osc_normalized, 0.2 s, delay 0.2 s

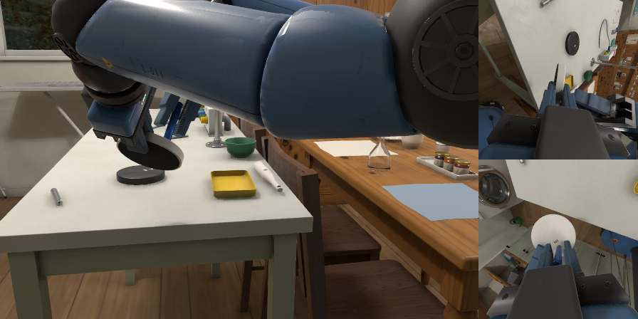R 635 -112 155, 16 56 -82, -56 -63 -54, 23. L 650 -51 143, 34 -68 -65, 6 -67 74, 15. Camera 287 417 266, 39 -88 -26, -91 -41 0

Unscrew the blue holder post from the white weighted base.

[-0.011, -0.003, 0.002, -0.046, 0.476, -0.499, 0.51, 0.000, 0.000, 0.000, 0.000, 0.000, 0.000, 1.00]
